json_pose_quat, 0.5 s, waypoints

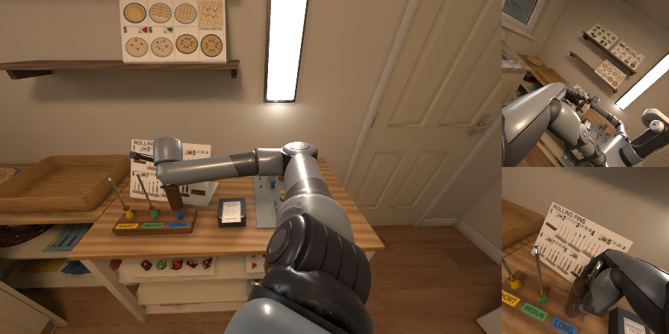R 608 -402 241, 27 17 -95, 50 -87 -2, 42, tips 17 16 124, 26 74 125, 6 76 125, -14 43 56. L 169 295 632, -27 -93 -24, -96 28 -1, 96, tips 17 13 122, 29 -106 123, 6 -107 125, -18 -107 121. Base. Head -62 34. Camera 92 -78 662, 39 -73 -56, -88 -47 0
{"right": {"position": [0.608, -0.402, 0.241], "rotation": [0.049, -0.954, -0.252, -0.153], "gripper": 0.042, "thumb": [0.017, 0.016, 0.124], "index": [0.026, 0.074, 0.125], "middle": [0.006, 0.076, 0.125], "ring": [-0.014, 0.043, 0.056]}, "left": {"position": [0.169, 0.295, 0.632], "rotation": [0.491, 0.471, -0.631, 0.372], "gripper": 0.096, "thumb": [0.017, 0.013, 0.122], "index": [0.029, -0.106, 0.123], "middle": [0.006, -0.107, 0.125], "ring": [-0.018, -0.107, 0.121]}, "base": [0.000, 0.000, 0.000], "head": [-1.082, 0.593]}

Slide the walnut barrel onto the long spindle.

{"right": {"position": [0.608, -0.402, 0.260], "rotation": [0.050, -0.954, -0.252, -0.153], "gripper": 0.051, "thumb": [0.016, 0.012, 0.124], "index": [0.026, 0.078, 0.125], "middle": [0.006, 0.080, 0.125], "ring": [-0.013, 0.043, 0.056]}, "left": {"position": [0.169, 0.294, 0.632]}, "head": [-1.080, 0.594]}
